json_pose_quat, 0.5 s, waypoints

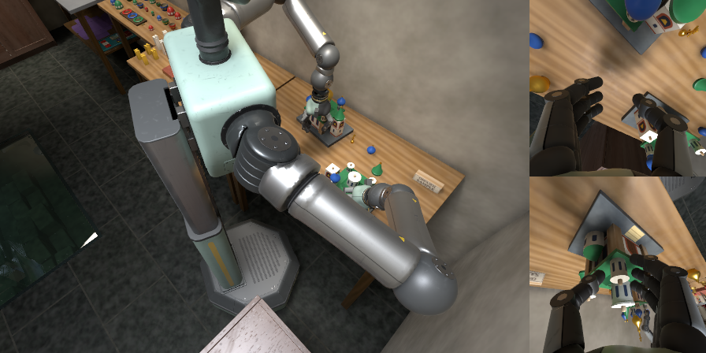R 419 -176 936, 14 48 -87, -92 39 7, 38, tips 0 -28 145, 23 26 147, 0 28 147, -23 26 146. L 423 159 973, 0 0 -100, 79 -61 0, 43, tips 0 31 145, 23 -30 147, 0 -30 146, -23 -30 146. Base. Camera -33 -574 1865, 16 54 -82, 93 -36 -5
{"right": {"position": [0.419, -0.176, 0.936], "rotation": [0.196, -0.527, 0.810, 0.168], "gripper": 0.038, "thumb": [0.000, -0.028, 0.145], "index": [0.023, 0.026, 0.147], "middle": [0.000, 0.028, 0.147], "ring": [-0.023, 0.026, 0.146]}, "left": {"position": [0.423, 0.159, 0.973], "rotation": [0.002, 0.898, 0.439, 0.000], "gripper": 0.043, "thumb": [0.000, 0.031, 0.145], "index": [0.023, -0.030, 0.147], "middle": [0.000, -0.030, 0.146], "ring": [-0.023, -0.030, 0.146]}, "base": [0.000, 0.000, 0.000]}

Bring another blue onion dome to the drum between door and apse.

{"right": {"position": [0.420, -0.175, 0.945], "gripper": 0.046, "thumb": [0.000, -0.034, 0.145], "index": [0.023, 0.033, 0.147], "middle": [0.000, 0.033, 0.147], "ring": [-0.023, 0.033, 0.146]}, "left": {"gripper": 0.044, "index": [0.023, -0.030, 0.146], "ring": [-0.023, -0.029, 0.146]}}
